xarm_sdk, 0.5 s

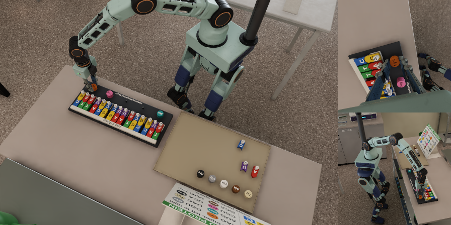R 560 -301 56, 0 -1 -100, -93 -36 1, 31. Base. Camera 857 513 1188, -36 -33 -87, -71 71 2
arm.set_servo_cartesian([560.4, -301.1, 55.9, 179.6, -0.3, -69.2])
arm.set_gripper_position(189)
base.move(0.0, 0.0, 0.0)

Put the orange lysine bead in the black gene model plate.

arm.set_servo_cartesian([560.6, -301.2, 49.8, 179.8, -0.3, -69.1])
arm.set_gripper_position(135)
base.move(-0.1, -0.1, 0.0)
